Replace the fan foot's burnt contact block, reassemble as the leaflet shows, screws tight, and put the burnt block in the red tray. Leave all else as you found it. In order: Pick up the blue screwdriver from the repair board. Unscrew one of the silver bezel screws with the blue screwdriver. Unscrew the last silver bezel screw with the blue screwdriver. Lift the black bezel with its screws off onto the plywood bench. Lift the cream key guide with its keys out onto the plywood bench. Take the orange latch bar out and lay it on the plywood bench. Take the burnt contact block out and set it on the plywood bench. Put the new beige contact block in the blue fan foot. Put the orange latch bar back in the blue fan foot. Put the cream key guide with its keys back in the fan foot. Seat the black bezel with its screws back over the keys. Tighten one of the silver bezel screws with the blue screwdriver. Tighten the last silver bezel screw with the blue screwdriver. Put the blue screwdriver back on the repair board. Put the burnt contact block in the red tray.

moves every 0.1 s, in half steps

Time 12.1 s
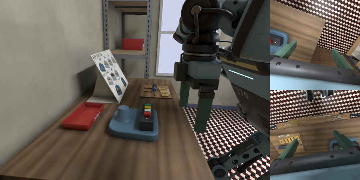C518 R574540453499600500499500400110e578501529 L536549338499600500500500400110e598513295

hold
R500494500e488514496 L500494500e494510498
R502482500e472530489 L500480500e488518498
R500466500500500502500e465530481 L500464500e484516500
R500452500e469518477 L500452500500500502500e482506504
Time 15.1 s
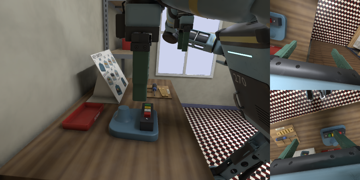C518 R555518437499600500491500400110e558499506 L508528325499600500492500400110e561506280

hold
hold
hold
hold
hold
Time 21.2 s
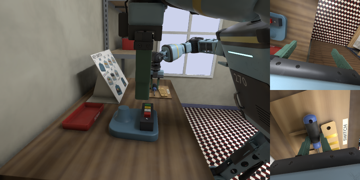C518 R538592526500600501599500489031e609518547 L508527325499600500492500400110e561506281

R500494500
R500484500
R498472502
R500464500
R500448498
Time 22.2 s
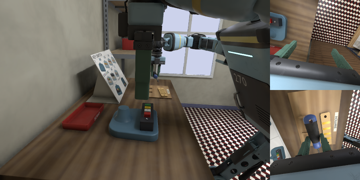C518 R536567518497600497599504510031e611512548 L508527325499600500491500400110e562506281

R486464428486426510500 L503498520504522504460e504490496
R484466418486424512500e488492498 L505494540510542510460e510476494
R484466414486426512500e470486493 L507490556514560514465e510480498
R486468412486426512500 L510488568516572516500e500492502
R486466414486424512500 L512488574518578516500
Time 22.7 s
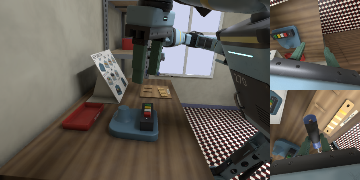C518 R533558496493598481568518571031e604509546 L510525339492599513444506417060e562503280

R486464414486424514500 L512484576520580515500
R488466414486426512500 L514488574518578516500
R488468414488426512500 L514488574518578518500
R488466416488426518500e451486475 L514488574518578518500e480508519
R486466414487428524500e457488477 L516486574518578518500e481506521
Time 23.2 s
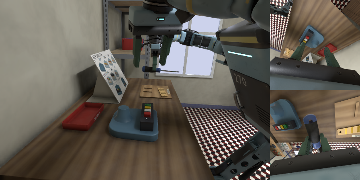C518 R529548472498595468502532595031e591506540 L513522359495593535402502479060e558506284

R486466416487432530500e461490477 L516486574517574524500
R484466414487432534500 L514488572517572532500
R484464416487434536500 L512486572519568540500
R484464414487434536500 L510484574519566546500
R486466414487434536500 L510486572519564548500
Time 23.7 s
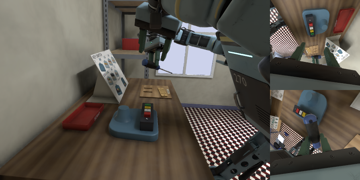C518 R526539449493588454436532570031e580505533 L517518380492585553415467540060e552509291

R486466414487432536500 L512486574519564548500
R486466416487434536500e455502461 L514484572519564548500
R486466416487436536500e455498457 L514484574519566548500
R490470426489442532500 L514486572519564548500
R492474436491448528500 L516490572519562546500
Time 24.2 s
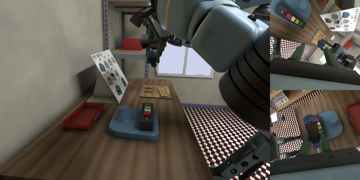C518 R522530427497581442402509518031e568506522 L520514399495571570473431568060e546516299

R493478450493460522500 L514500570515550538500
R495486464494472516500 L510518568511534526500
R498492482496486508500 L506534564506518514500
R500496496498496502500 L501540556
L501536542
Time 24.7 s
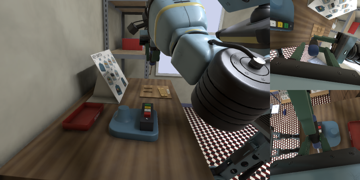C518 R522528421500579438400500500031e563507516 L522520416500566575501425566060e541523310

L501526530
L500514514
L500504504
hold
R500500500
hold
L500502500
L500506500500500500460
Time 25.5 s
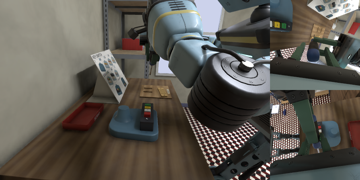C518 R522528421500579438400500500031e563507516 L522523419500566575500425566060e540525313

L500504498500500500460
L500502498500500500460e502494496
L502500500500500500462
L502498502
hold
